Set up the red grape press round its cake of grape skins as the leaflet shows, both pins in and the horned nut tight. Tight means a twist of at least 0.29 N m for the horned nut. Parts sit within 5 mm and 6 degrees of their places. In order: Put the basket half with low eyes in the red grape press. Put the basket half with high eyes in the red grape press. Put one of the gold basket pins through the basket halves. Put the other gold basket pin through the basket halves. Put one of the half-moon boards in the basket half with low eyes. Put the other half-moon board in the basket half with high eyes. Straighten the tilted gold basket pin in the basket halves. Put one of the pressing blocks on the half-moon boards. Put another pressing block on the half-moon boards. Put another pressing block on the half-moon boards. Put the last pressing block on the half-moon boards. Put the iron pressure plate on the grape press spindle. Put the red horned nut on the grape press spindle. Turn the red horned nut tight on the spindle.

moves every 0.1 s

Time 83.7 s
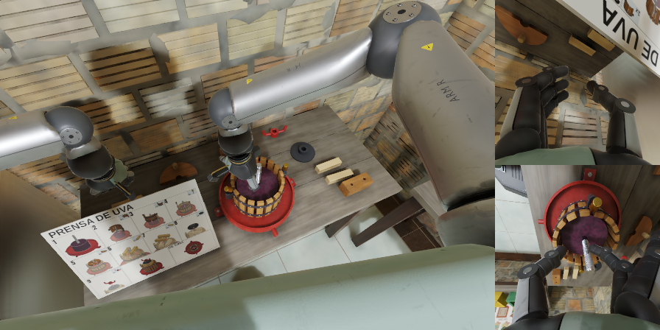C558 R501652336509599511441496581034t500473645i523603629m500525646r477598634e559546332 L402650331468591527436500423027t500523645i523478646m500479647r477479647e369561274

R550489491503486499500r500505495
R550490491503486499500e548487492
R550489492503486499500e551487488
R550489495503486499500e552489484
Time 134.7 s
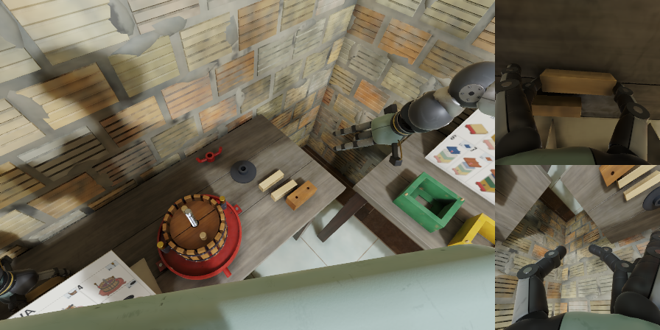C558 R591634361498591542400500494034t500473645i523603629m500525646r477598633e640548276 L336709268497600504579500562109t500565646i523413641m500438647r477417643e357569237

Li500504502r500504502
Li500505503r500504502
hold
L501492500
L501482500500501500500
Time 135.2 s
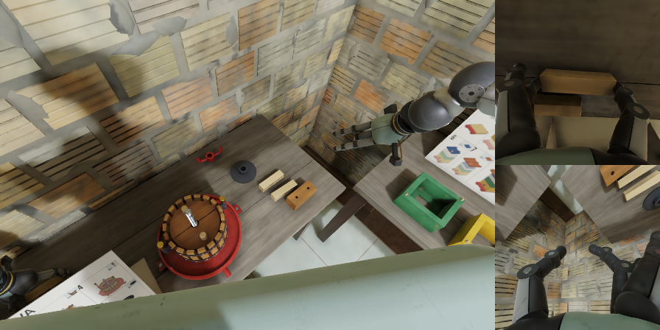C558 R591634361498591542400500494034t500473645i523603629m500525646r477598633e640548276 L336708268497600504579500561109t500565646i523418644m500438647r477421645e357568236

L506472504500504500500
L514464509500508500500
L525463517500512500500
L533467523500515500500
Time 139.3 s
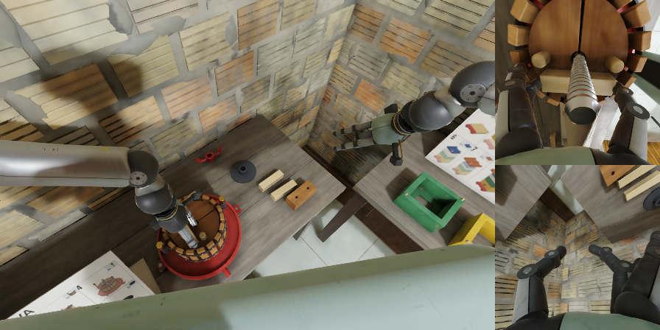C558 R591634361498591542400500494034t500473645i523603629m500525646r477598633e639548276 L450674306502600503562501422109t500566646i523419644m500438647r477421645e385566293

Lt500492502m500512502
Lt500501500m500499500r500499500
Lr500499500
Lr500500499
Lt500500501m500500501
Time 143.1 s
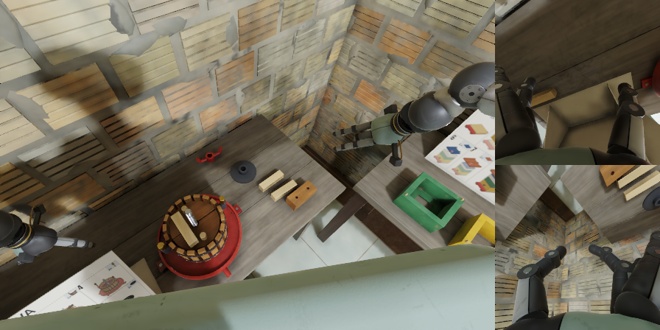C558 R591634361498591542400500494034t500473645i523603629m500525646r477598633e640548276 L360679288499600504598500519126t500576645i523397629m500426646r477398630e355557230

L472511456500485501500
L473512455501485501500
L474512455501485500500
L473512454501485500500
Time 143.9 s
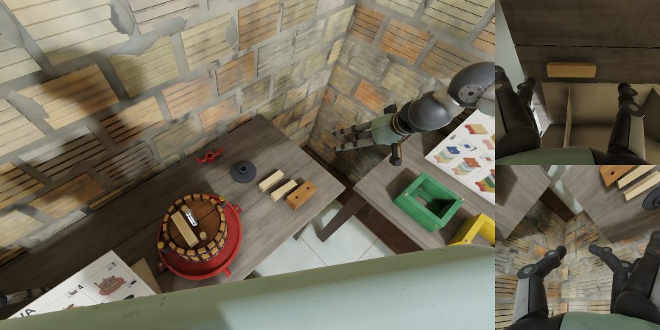C558 R591634361498591542400500494034t500473645i523603629m500525646r477598633e640548277 L337692252497600504581500559126t500576645i523397629m500426646r477398630e356555214

L495512491
L499503497500499501500
hold
hold
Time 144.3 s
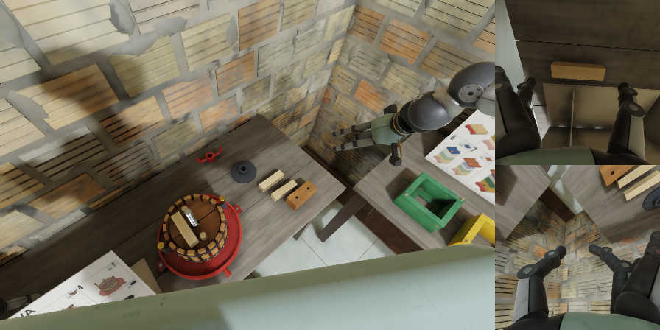C558 R591635361498591542400500494034t500473645i523603629m500525646r477598633e640548276 L336695249497600504579500562126t500576645i523397629m500426646r477398630e356556216

L501499499
L501501499t500498500m500502500
L501511499t500496502m500506502
L500522500t500498500m500501500
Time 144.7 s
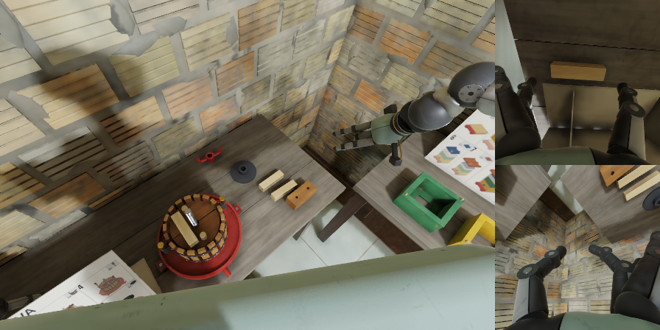C558 R591634361498591542400500494034t500473645i523603629m500525646r477598633e640548277 L336697250497600504579500562126t500575645i523397629m500428647r477398630e355557218

L500524500
L500521500e502517514
L501517498
L502514496
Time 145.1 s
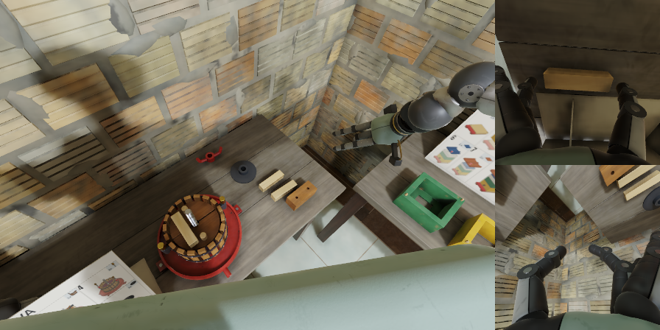C558 R591635361498591542400500494034t500473645i523603629m500525646r477598633e640548276 L336707249497600504579500562126t500573645i523397629m500428647r477398630e356564225

L501507500
hold
L500499499
hold
Lt500498500m500502500
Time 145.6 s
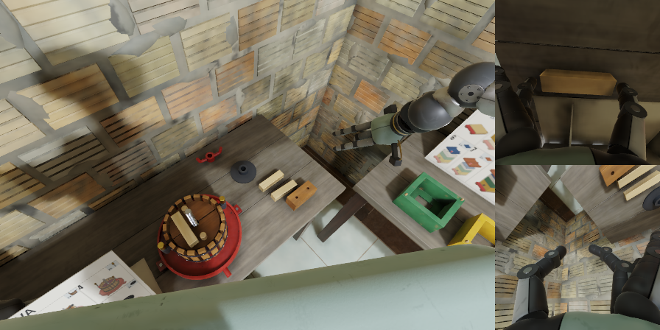C558 R591635361498591542400500494034t500473645i523603629m500525646r477598633e640548276 L336709249497600504579500562124t500572645i523397629m500430647r477398630e356566226

Lt500495500m500505500
Lt500495500m500505500
Lt500496500m500505500
Lt500497500m500504500
Lt500497500m500504500
Lt500497500m500504500
Lt500497501m500507501
Lt500485504i500503502m500525503r500504504
Lt500474503i500506505m500542500r500506505
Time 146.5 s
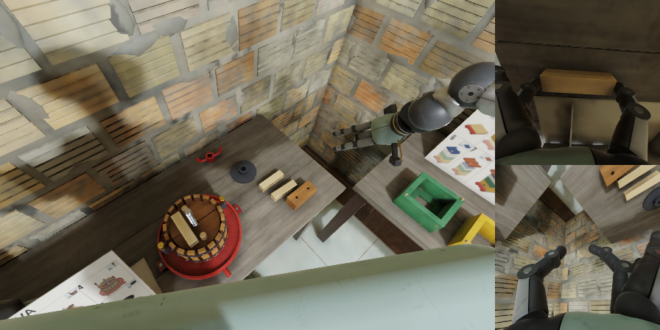C558 R591635361498591542400500494034t500473645i523603629m500525646r477598633e640548277 L336709249497600504579500562111t500567645i523398630m500438647r477398630e356566226

Lt500469503i500506505m500546498r500506505
Lt500468502i500506505m500547497r500506505
Li500506505r500506505
Li500507505r500507505
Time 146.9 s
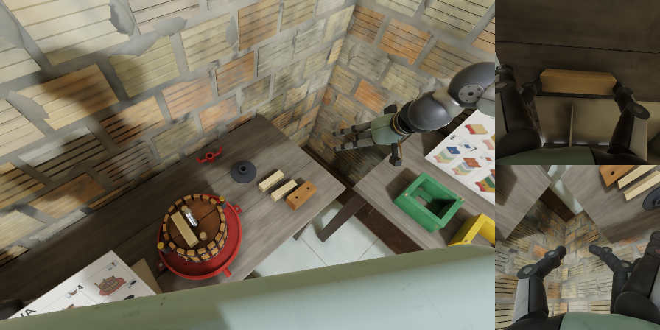C558 R591635361498591542400500494034t500473645i523603629m500525646r477598633e640548277 L336709249497600504579500562109t500565646i523405636m500438647r477406636e356566226

Li500507505
hold
Li500504503r500503502
Lr500504502
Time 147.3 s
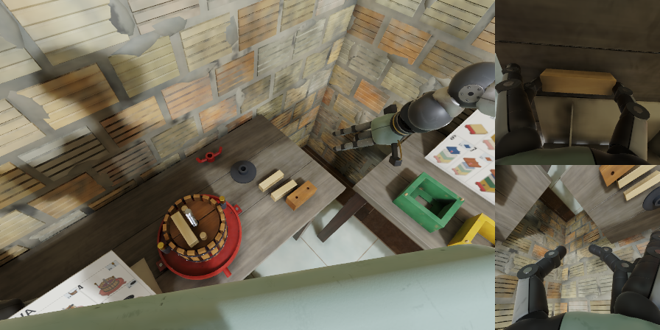C558 R591635361498591542400500494034t500473645i523603629m500525646r477598633e640548277 L336709249497600504579500562109t500565646i523412641m500438647r477411640e356566226

Li500501500
Li500499499
Lr500504502
L500498500
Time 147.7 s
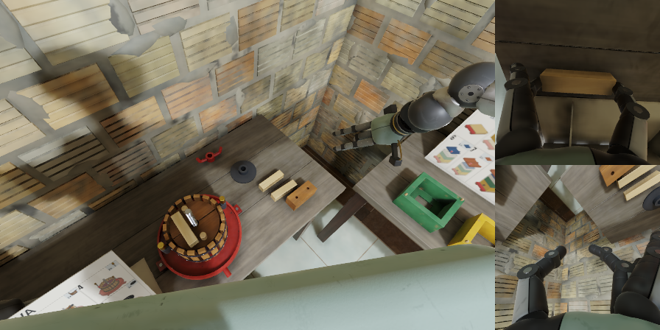C558 R591635361498591542400500494034t500473645i523603629m500525646r477598633e640548277 L336709249497600504579500562109t500565646i523416643m500438647r477416642e356566226

L500490500r500504502
L500480503
L499469509500502500500r500503501
L499461517500504500500
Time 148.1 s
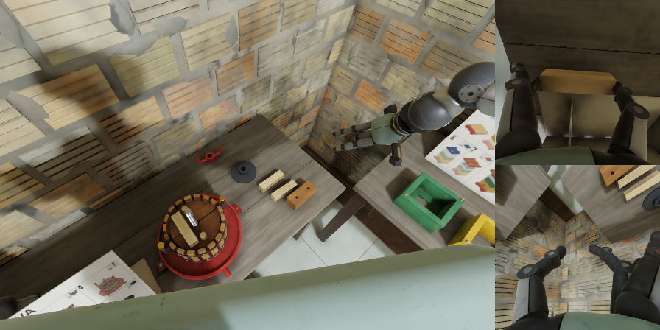C558 R591634361498591542400500494034t500473645i523603629m500525646r477598633e640548276 L335701252497600504579500561109t500565646i523416643m500438647r477420644e356560221

L503460525500506500500
L508461532500508500500m500548497r500502501
L515466537500511499500
L522472540500512499500
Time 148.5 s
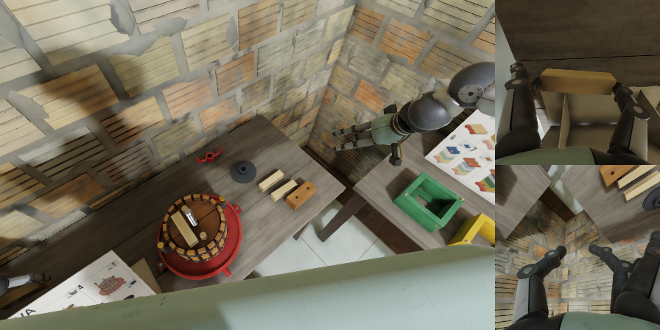C558 R591635361498591542400500494034t500473645i523603629m500525646r477598633e640548277 L339685265497600505586500551109t500565646i523416643m500438647r477422645e355554217

L525476540500512500500
L528478541500513500500
L529481540500513500500
L530482541500513500500
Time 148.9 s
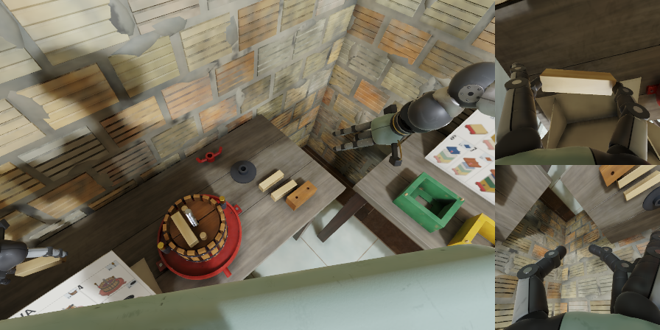C558 R591635361498591542400500494034t500473645i523603629m500525646r477598633e640548276 L350675283498600505594500533109t500565646i523416643m500438647r477423645e355555222

L530483540500513500500
L531482542500513499500
L530483541500513500500e502505536
L531483540500513500500
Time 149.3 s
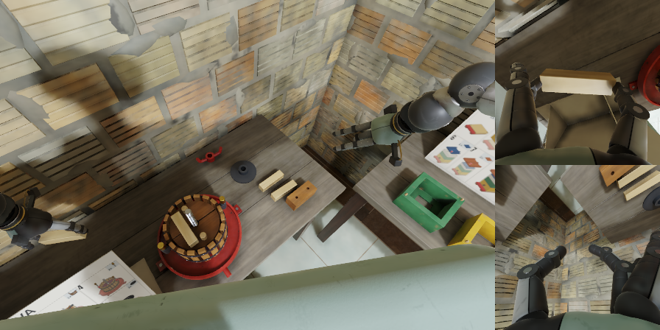C558 R591635361498591542400500494034t500473645i523603629m500525646r477598633e640548276 L364668301499600505599500514109t500565646i523416643m500438647r477423645e355558235

L534482538500513500500
L537482533500513500500
L541481527500514500500
L546481521500514499500
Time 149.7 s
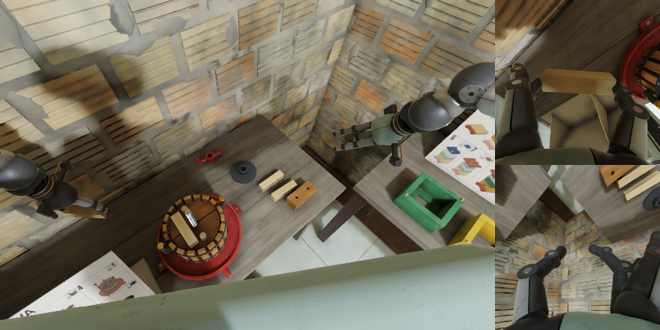C558 R591635361498591542400500494034t500473645i523603629m500525646r477598633e640548276 L380660316500600505600500493109t500565646i523416643m500438647r477423645e358559249

L548482514500513500500
L550481510500513500500e510497530
L551482504500513500500e510495528
L551483501500512499500e512489530
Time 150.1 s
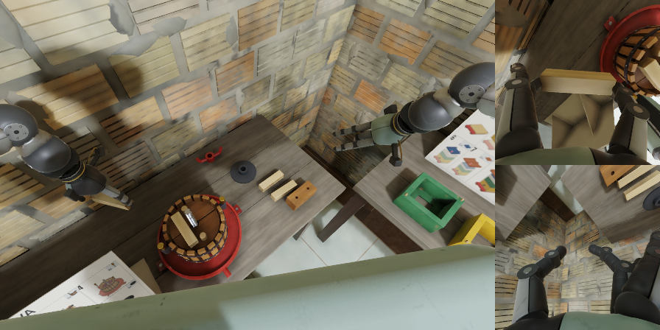C558 R591635361498591542400500494034t500473645i523603629m500525646r477598633e640548276 L401652321501600505596500473109t500565646i523416643m500438647r477423645e361558261

L550484497500511499500e514482532
L551483496500511500500e517476535
Re498499502 L552483494500511500500e521475536
L550483494500511500500e524479535
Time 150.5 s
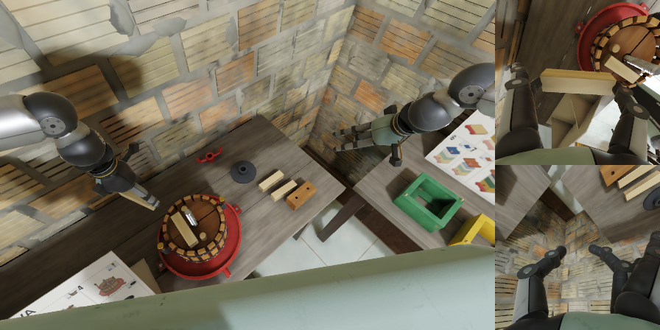C558 R591635361498591542400500494034t500473645i523603629m500525646r477598633e640548276 L424645320502600505590501457109t500565646i523416643m500438647r477423645e368549275

L550484494499511499500e527485534
L551484495499512499500e531480535
L551488495500513499500e536482535
L550496494500513500500e538492534
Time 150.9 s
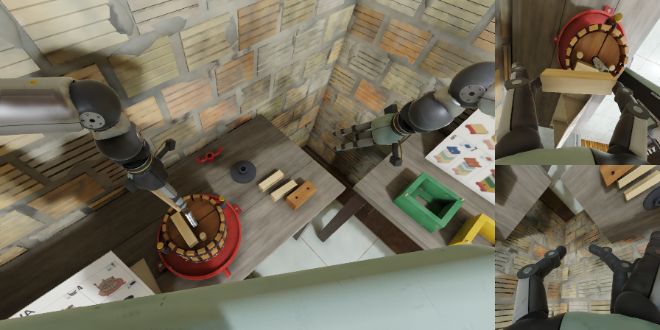C558 R591635361498591542400500494034t500473645i523603629m500525646r477598633e639548276 L447639319503600504581500441109t500565646i523416643m500438647r477423645e382540290

L545513494500513500500
L536529496500513499500
L522542497500511499500
L509548497500509499500
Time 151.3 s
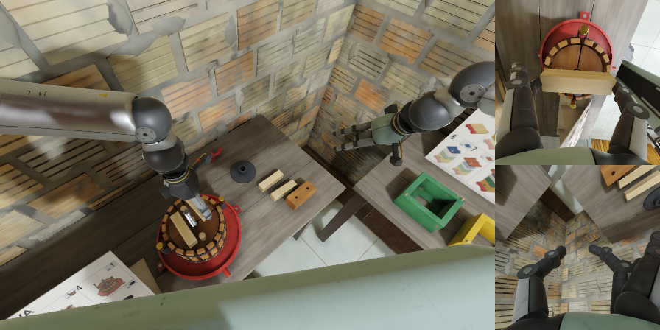C558 R591634361497591542400500494034t500473645i523603629m500525646r477598633e639548276 L463650317503600503568500427109t500565646i523416643m500438647r477423645e395547302

L502543498500507499500
L499533499501504499500
L499518498501502500500
L499505498
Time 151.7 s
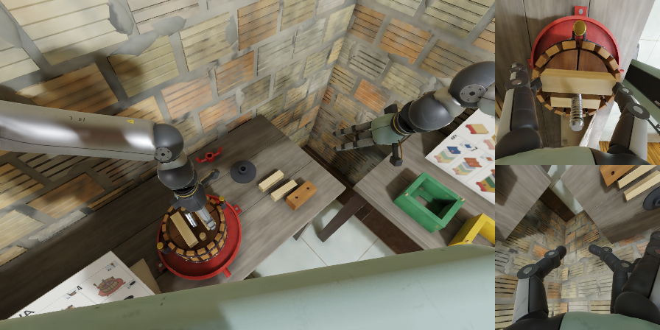C558 R591634360498591542400500494034t500473645i523603629m500525646r477598633e640548275 L464665317504600503563500422109t500565646i523416643m500438647r477423645e398557303

hold
L499499499
hold
hold
L498500499
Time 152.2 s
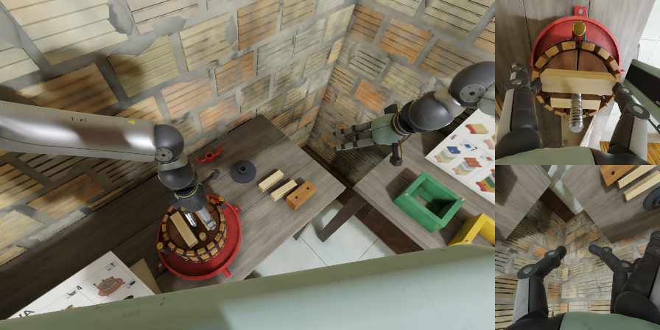C558 R591634361498591542400500494034t500473645i523603629m500525646r477598633e639548276 L464665317504600503563500422109t500565646i523416643m500438647r477423645e398557303

hold
hold
hold
L499506499
L499513499500499501500
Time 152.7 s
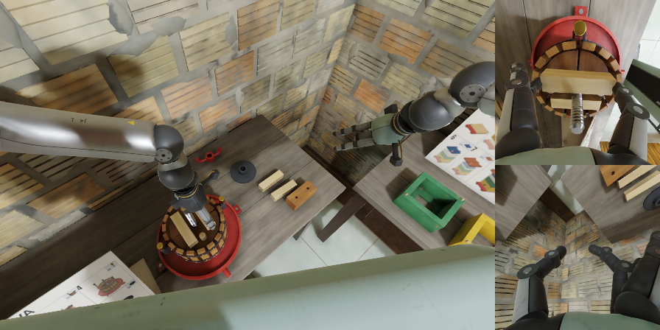C558 R591634361498591542400500494034t500473645i523603629m500525646r477598633e639548276 L463667317504600503563500422109t500565646i523416643m500438647r477423645e398558303

L499515498
L499513499
L499510499500500500500
L499507498
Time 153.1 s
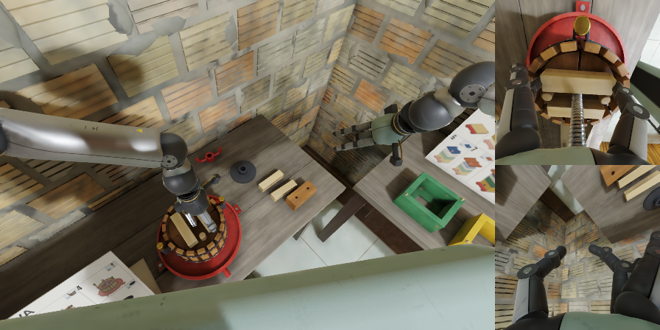C558 R591634361498591542400500494034t500473645i523603629m500525646r477598633e639548276 L463673317503600503563500423109t500565646i523416643m500438647r477423645e400562303

L499503499
hold
L499500499
hold
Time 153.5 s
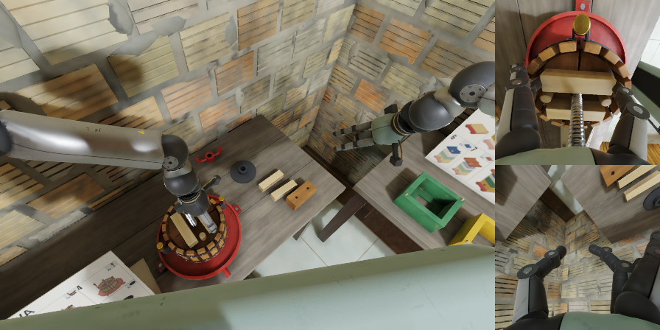C558 R591634361498591542400500494034t500473645i523603629m500525646r477598633e639548276 L463674317503600503563500423109t500565646i523416643m500438647r477423645e400563303

Lt500477502i500496498m500537500
Lt500493502i500499499m500513502
Lt500501500i500501500m500499500
Li500501501
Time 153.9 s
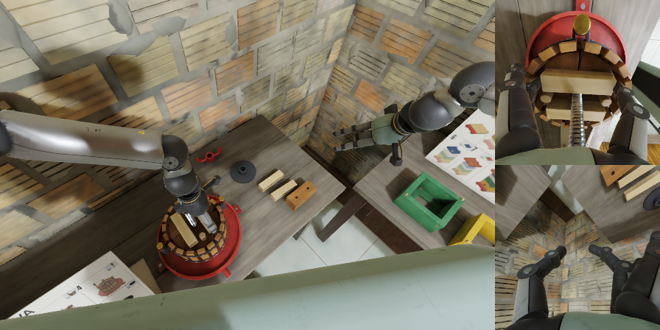C558 R591634361498591542400500494034t500473645i523603629m500525646r477598633e639548276 L463674317502600503563501423112t500567645i523416643m500437647r477423645e400563303

Lm500499500
Lt500500501
Lt500503500i500498499m500497500r500495498
Lt500507500i500492495m500493500r500491496
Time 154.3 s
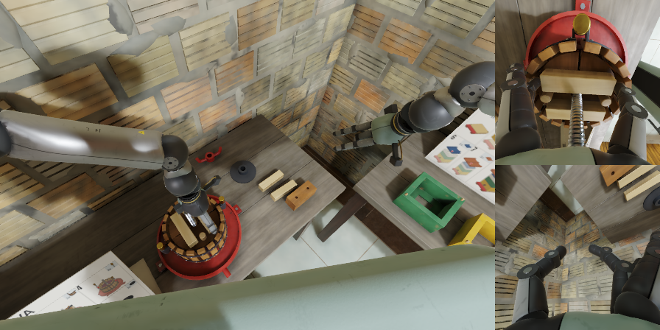C558 R591634361498591542400500494034t500473645i523603629m500525646r477598633e639548276 L463674317502600503563501423117t500569645i523414642m500434647r477420644e400563303

Lt500508499i500488491m500491500r500485491
Li500492494r500483489
Li500489491m500494499r500485489
Lt500507498i500490491m500493498r500490492
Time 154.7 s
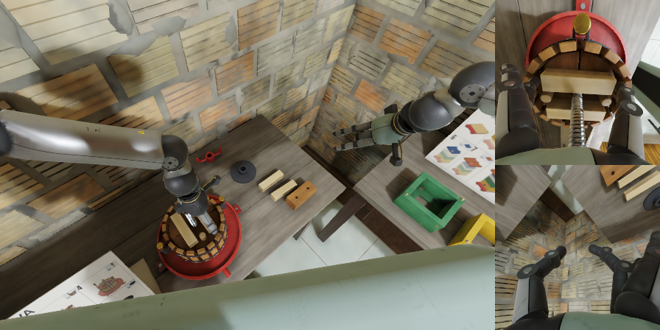C558 R591634361498591542400500494034t500473645i523603629m500525646r477598633e639548276 L463674317502600503563501423122t500571647i523406636m500431649r477401633e400562303

Lt500508497m500492497
Lt500509497m500491497r500496496
Lt500510496i500494495m500490496
Lt500511495m500488495r500497498
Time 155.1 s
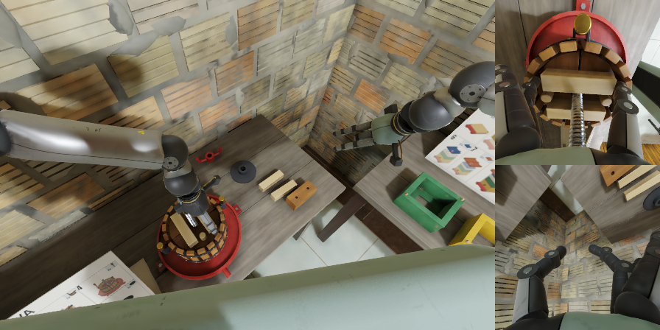C558 R591634361498591542400500494034t500473645i523603629m500525646r477598633e639548276 L463674317502600503563501423121t500570648i523401632m500432649r477401632e400562303

L500498499t500512494i500497497m500487495
L500487499t500513493i500498498m500486494r500496497
L500473499t500514493m500485494r500498498e497480501
L499459499500498500500t500506497m500494497
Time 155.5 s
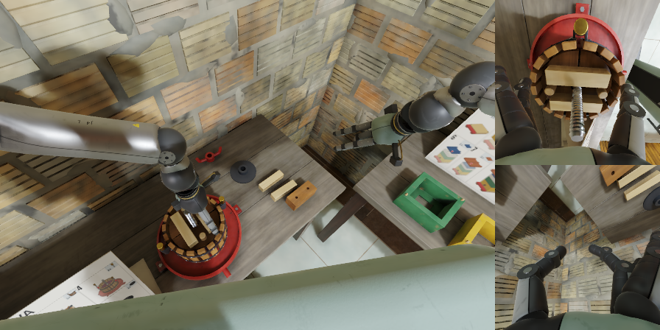C558 R591634361498591542400500494034t500473645i523603629m500525646r477598633e639548275 L463666317503600503564501423126t500581642i523398630m500419644r477399630e399558303

L498451499500495501500t500497501i500499499m500504501r500499499
L490451500501489502500t500494503m500507503
L480455502501483503500
L467465503502478504500e480474486
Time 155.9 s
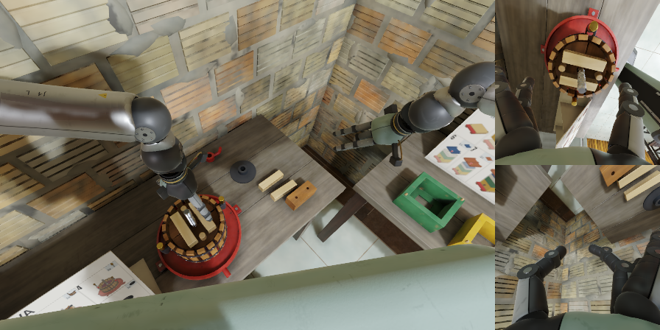C558 R591634361497591542400500494034t500473645i523603629m500525646r477598633e639548276 L457645318499600505578504437126t500577645i523398629m500425646r477399630e394545301

L456475504503474504500e479471482
L450482505504472504500m500501500e478474479
L449486505505472504500e476486477
L449488505506472504500
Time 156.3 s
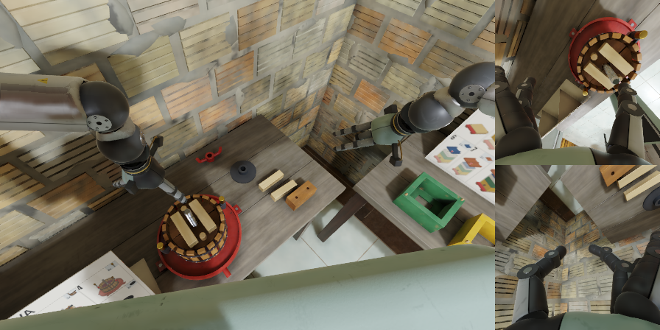C558 R591635361498591542400500494034t500473645i523603629m500525646r477598633e639548276 L436638320490599509596512476126t500576645i523398629m500426647r477399630e383535291

L449490505506472504500e479491477
L449492505506472504500e483487478
L449492505508472504500e483492477
L449493505509472503500e481500475
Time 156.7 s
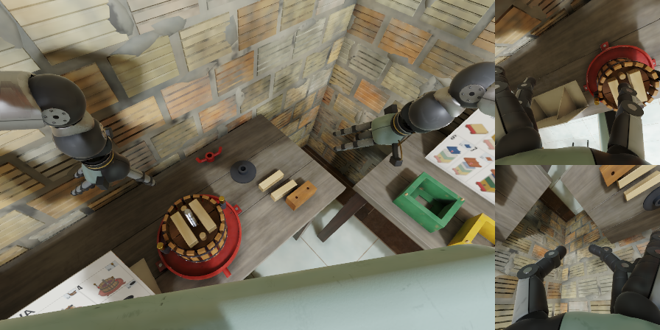C558 R591634361498591542400500494034t500473645i523603629m500525646r477598633e639548276 L413634323480597514597517520126t500576645i523398629m500426646r477399630e374532280

L448493505510471502500e481503474
L448494504511470502500
L448495505512470502500
L449497505512470502500
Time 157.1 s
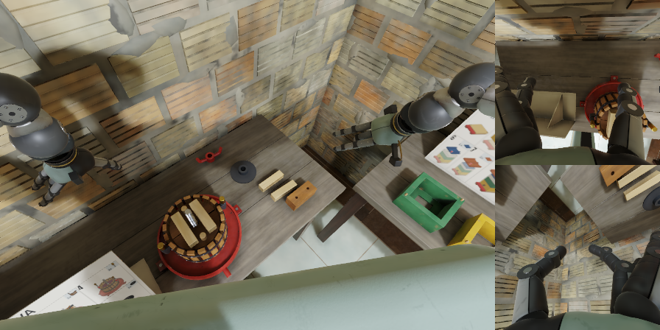C558 R591635361498591542400500494034t500473645i523603629m500525646r477598633e640548276 L391632326471594518577511562126t500576645i523398629m500426646r477399630e366534267

L452498505512471501500
L461503504511475501500
L471507502509482501500
L485505500506490501500
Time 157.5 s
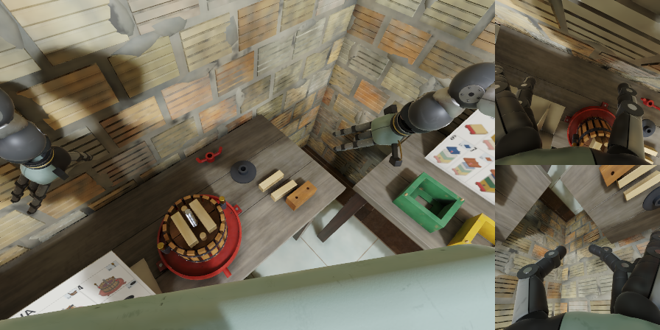C558 R591635361498591542400500494034t500473645i523603629m500525646r477598633e640548276 L375634328464591521552501585126t500576645i523398629m500426646r477399630e362538260

hold
hold
L501499499
hold
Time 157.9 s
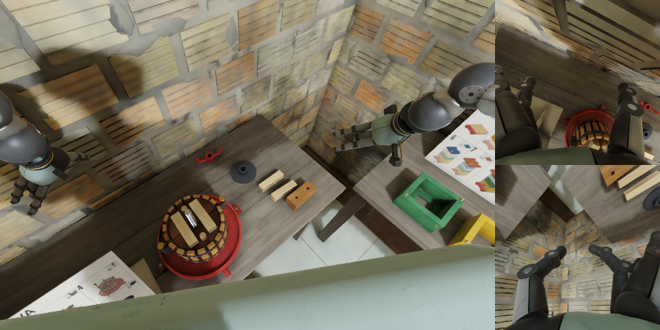C558 R591635361498591542400500494034t500473645i523603629m500525646r477598633e639548276 L375634328463590522551500586126t500576645i523398629m500426646r477399630e361539259

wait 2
L501500499
hold
L501499499
hold
